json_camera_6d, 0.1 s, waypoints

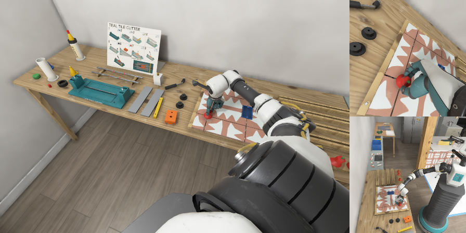R 187 -27 872, -14 80 59, 49 -46 74, 28, tips 16 26 125, 24 70 125, 6 68 126, -10 40 66, -21 39 59. Base. Head -40 50. Camera 706, 0 -64 -77
{"arm": {"position": [0.187, -0.027, 0.872], "rotation": [-0.861, -0.389, 0.328, 0.490, -0.460, 0.741], "gripper": 0.028, "thumb": [0.016, 0.026, 0.125], "index": [0.024, 0.070, 0.125], "middle": [0.006, 0.068, 0.126], "ring": [-0.010, 0.040, 0.066], "little": [-0.021, 0.039, 0.059]}, "base": [0.000, 0.000, 0.000], "head": [-0.698, 0.871]}

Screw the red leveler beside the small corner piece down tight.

{"arm": {"position": [0.187, -0.027, 0.872], "rotation": [-0.824, -0.434, 0.365, 0.546, -0.431, 0.719], "gripper": 0.011, "thumb": [0.016, 0.036, 0.122], "index": [0.023, 0.064, 0.124], "middle": [0.006, 0.062, 0.123], "ring": [-0.010, 0.040, 0.063], "little": [-0.021, 0.039, 0.057]}, "base": [0.000, 0.000, 0.000], "head": [-0.690, 0.863]}
